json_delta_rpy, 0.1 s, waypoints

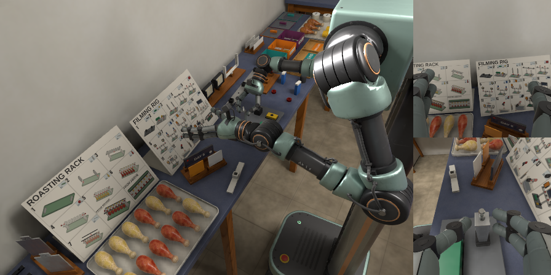R 482 -132 136, 9 78 -62, 100 -9 3, 29, tips 0 -24 145, 12 22 146, -12 22 147. L 453 238 383, 98 -7 -18, -10 -99 -11, 126, tips 0 75 145, 12 -74 147, -12 -74 147. Base. Camera 16 807 1000, 43 -58 -69, -85 -51 -11

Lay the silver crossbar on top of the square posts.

{"right": {"position": {"x": 0.9, "y": -19.4, "z": 21.0}, "rotation": {"roll": -6.4, "pitch": 1.3, "yaw": 0.6}, "grip": 0.28, "thumb": {"thumb_x": 0.0, "thumb_y": -3.6, "thumb_z": 0.0}, "index": {"index_x": 0.0, "index_y": 3.5, "index_z": 0.0}, "middle": {"middle_x": 0.0, "middle_y": 3.8, "middle_z": 0.0}}, "left": {"position": {"x": -0.5, "y": -0.7, "z": 0.4}, "rotation": {"roll": 0.0, "pitch": 0.0, "yaw": 0.1}}}
